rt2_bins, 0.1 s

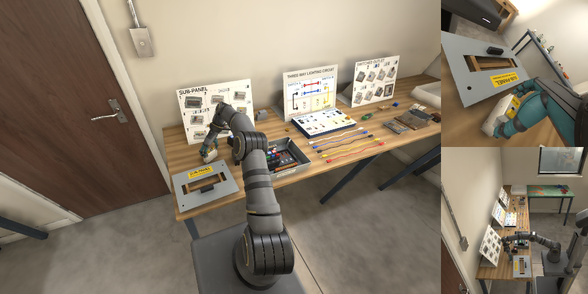R 542 7 64, 0 0 -100, -44 90 0, 72, tips 13 -3 104, 18 81 105, 3 82 105. Base. Camera 15 133 682, 64 -22 -74, -32 -95 0

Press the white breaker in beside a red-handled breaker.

0 128 128 128 128 128 128 25 128 128 128 128 128 128 128 128 128 128 128 128
